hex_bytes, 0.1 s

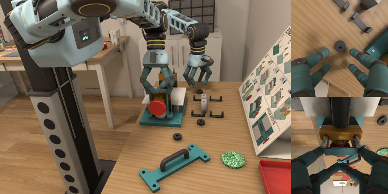R 3 319 649, -8 92 -38, 97 -1 -23, 54, tips 18 -33 130, 19 38 131, -19 6 124, -19 -4 124. L 188 412 887, -1 100 0, -90 -1 -44, 38, tips 18 27 131, 19 -27 131, -19 -27 131, -19 27 131. Base. Camera 1257, -5 46 89, 99 10 0

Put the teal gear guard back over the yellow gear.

80F7FF82C800800800A5E800800800800800800800800800800800800800800800800800800A8B800800800800800800800800800800800800800800800
